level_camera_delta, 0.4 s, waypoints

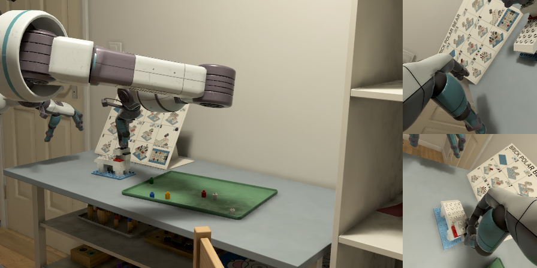R -283 451 1917, 0 100 -2, -25 2 97, 0, tips 24 48 132, 28 64 133, 9 54 88. L -540 426 2049, -11 88 47, -75 24 -62, 119, tips 22 14 152, 30 -130 154, 6 -130 154. Camera 567, 1 20 98, 100 -3 0

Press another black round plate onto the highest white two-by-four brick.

R500502499499500500501t500501500i500497500m500500496 L501500501
